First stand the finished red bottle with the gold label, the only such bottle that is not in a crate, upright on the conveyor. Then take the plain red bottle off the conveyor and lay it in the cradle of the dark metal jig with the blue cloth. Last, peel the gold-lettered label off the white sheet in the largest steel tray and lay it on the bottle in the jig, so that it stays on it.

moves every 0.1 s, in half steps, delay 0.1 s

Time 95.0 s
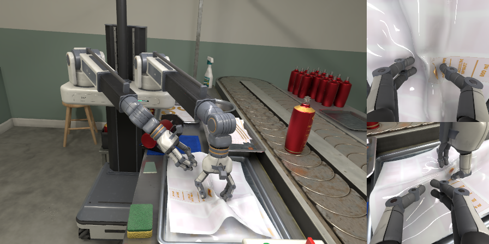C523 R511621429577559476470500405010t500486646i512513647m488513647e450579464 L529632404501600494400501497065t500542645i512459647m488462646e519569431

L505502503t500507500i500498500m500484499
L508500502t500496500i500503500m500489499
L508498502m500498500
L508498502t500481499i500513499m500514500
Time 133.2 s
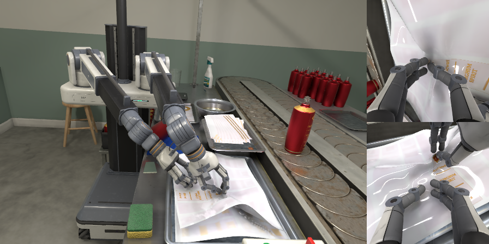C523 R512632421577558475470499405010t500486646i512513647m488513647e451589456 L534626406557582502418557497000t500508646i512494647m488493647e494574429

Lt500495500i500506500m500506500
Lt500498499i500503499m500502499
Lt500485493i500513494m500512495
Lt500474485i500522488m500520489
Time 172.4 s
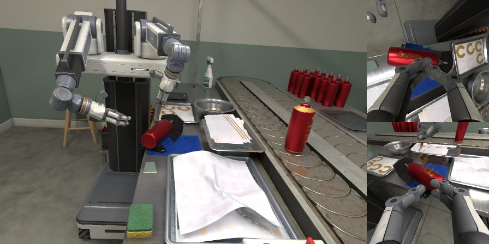C523 R443600473584540537540500408010t500486646i512513647m488513646e389563473 L478583491474588541526466590000t500499643i512500646m488505643e486527490

hold
L505506507502500501500
L512516515
L515522519501500503500
L515522519503500504500
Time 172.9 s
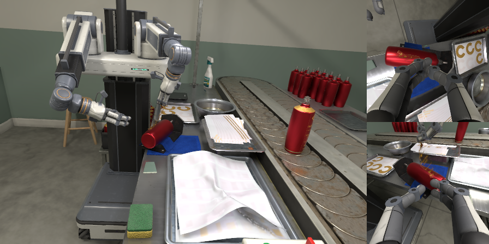C523 R443600473584540537540500408010t500486646i512513647m488513646e389563473 L480586493473587541526465590000t500499643i512500646m488505643e488530492

L515522519503498504500
L516522517501500503500
L515522519501500503500
L513522518
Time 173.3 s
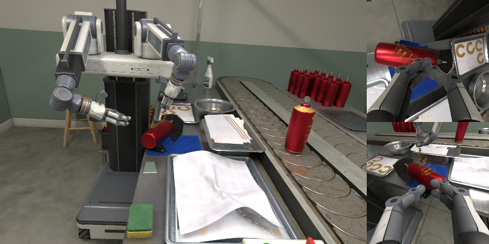C523 R443600473584540537540500408010t500486646i512513647m488513646e389563473 L483591497471586542526465590000t500499643i512500646m488505643e492534494

L513522518501500503500
L512524515
L512524515499500502500
L512524515
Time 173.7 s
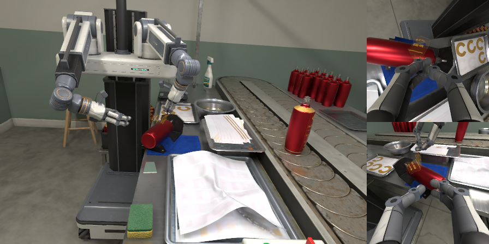C523 R443600473584540537540500408010t500486646i512513647m488513646e389563473 L486597500469585543527465590000t500499643i512500646m488505643e495539496

L512522515499500502500
L509520514
L504510509
L500502504
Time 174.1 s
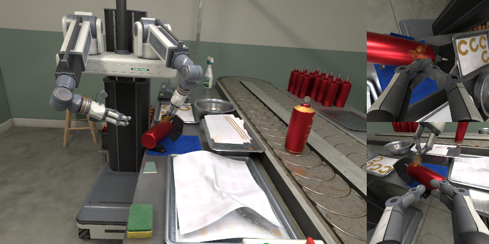C523 R444600473584540537540500408010t500486646i512513647m488513646e389563473 L488601503468585542527465590000t500499643i512500646m488505643e497542498

hold
hold
hold
hold
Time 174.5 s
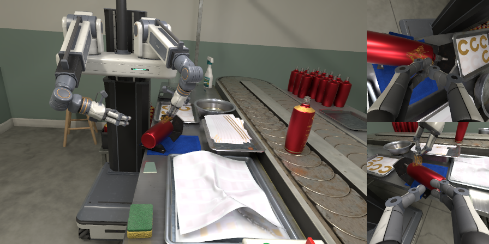C523 R443600473584540537540500408010t500486646i512513647m488513646e389563473 L488601503468585542527465590000t500499643i512500646m488505643e497542498

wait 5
L492482489498500499500
L482466477497500496500
L476456472498500495500
L475454471498500495500
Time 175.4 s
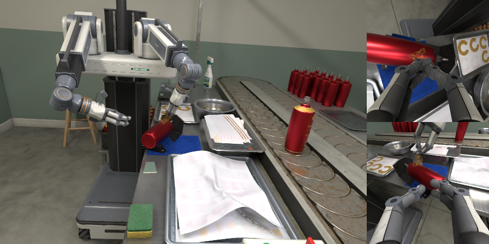C523 R444600473584540537540500408010t500486646i512513647m488513646e389563473 L486597500470586541527466590000t500499643i512500646m488505643e493537496

L474452468497500496500
L475454466496500495500
L476456465494500495500
L475458462491500495500
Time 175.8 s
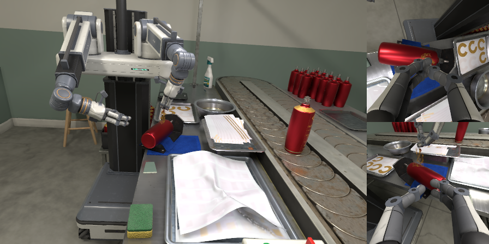C523 R443600473584540537540500408010t500486646i512513647m488513646e389563473 L481588493474588539526467591000t500499643i512500646m488505643e488529491

L473460461489500494500
L473460461488500494500
L475460462488498494500
L475458462487498495500
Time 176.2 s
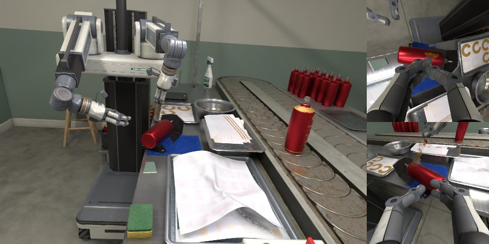C523 R443600473584540537540500408010t500486646i512513647m488513646e389563473 L475579484478592532524473593000t500499643i512500646m488505643e482521488

L475458462487500495500
L476458463487500495500
L478458464486500497500
L480458465486500497500
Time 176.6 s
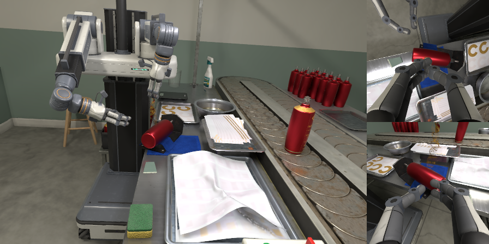C523 R443600473584540537540500408010t500486646i512513647m488513646e389563473 L470571476481595523523481596000t500499643i512500646m488505643e476513486

L482464470488500496500
L485472476492498498500
L491482486
L497492496497500501500
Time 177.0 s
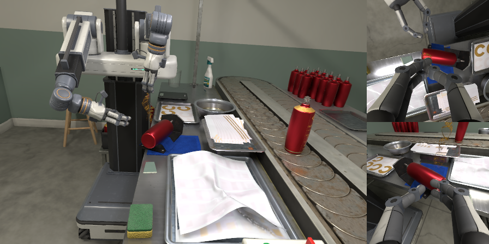C523 R443600473584540537540500408010t500486646i512513647m488513646e389563473 L467564469483597516522488597000t500499643i512500646m488505643e474507484

hold
hold
hold
hold
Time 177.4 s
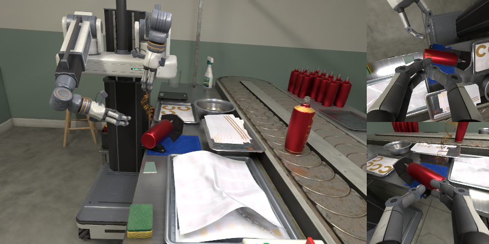C523 R443600473584540537540500408010t500486646i512513647m488513646e389563473 L467564469482597515523489597000t500499643i512500646m488505643e474507484

hold
hold
hold
hold
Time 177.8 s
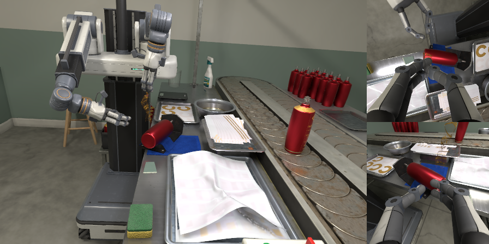C523 R443600473584540537540500408010t500486646i512513647m488513646e389563473 L467564469482597515522489597000t500499643i512500646m488505643e474507484

hold
hold
hold
hold
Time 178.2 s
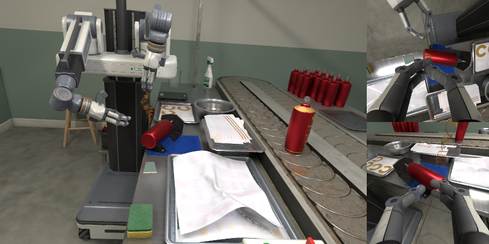C523 R443600473584540537540500408010t500486646i512513647m488513646e389563473 L467564469482597515523489597000t500499643i512500646m488505643e474507484

hold
hold
hold
hold
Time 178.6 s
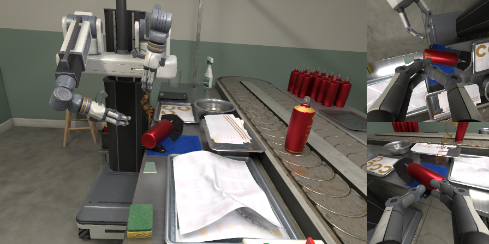C523 R443600473584540537540500408010t500486646i512513647m488513646e389563473 L467564469482597515523489597000t500499643i512500646m488505643e474507484

hold
hold
hold
hold
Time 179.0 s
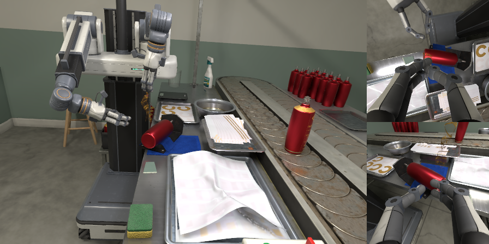C523 R443600473584540537540500408010t500486646i512513647m488513646e389563473 L467564469482597515523489597000t500499643i512500646m488505643e474507484

hold
hold
hold
hold
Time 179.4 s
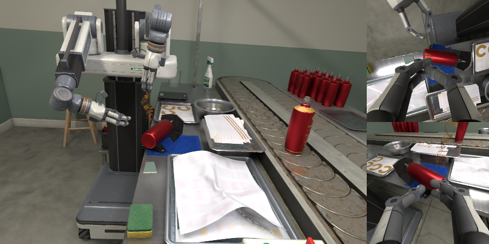C523 R443600473584540537540500408010t500486646i512513647m488513646e389563473 L467564469482597515523489597000t500499643i512500646m488505643e474507484

hold
hold
hold
hold
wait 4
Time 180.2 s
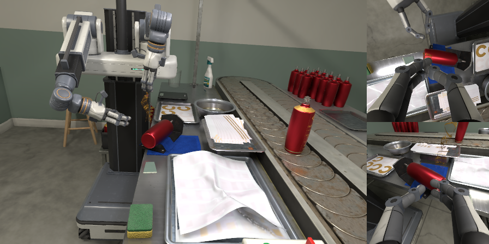C523 R443600473584540537540500408010t500486646i512513647m488513646e389563473 L467564469482597515523489597000t500499643i512500646m488505643e474507484

hold
hold
hold
hold
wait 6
